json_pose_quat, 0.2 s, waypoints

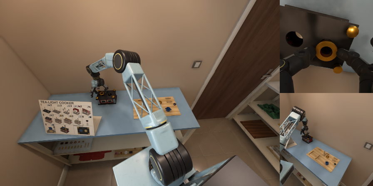R 883 154 1006, 0 0 -100, 22 97 0, 41, tips 0 -33 175, 30 95 176, 0 31 177, -30 108 171. Base. Camera 13 166 1760, 63 -33 -70, -46 -89 0
{"arm": {"position": [0.883, 0.154, 1.006], "rotation": [0.001, -0.113, -0.994, 0.002], "gripper": 0.041, "thumb": [0.000, -0.033, 0.175], "index": [0.030, 0.095, 0.176], "middle": [0.000, 0.031, 0.177], "ring": [-0.030, 0.108, 0.171]}, "base": [0.000, 0.000, 0.000]}

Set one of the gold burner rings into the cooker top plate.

{"arm": {"position": [0.884, 0.154, 1.002], "rotation": [-0.002, -0.113, -0.994, 0.000], "gripper": 0.026, "thumb": [0.000, -0.023, 0.172], "middle": [0.000, 0.014, 0.172], "ring": [-0.030, 0.108, 0.170]}}
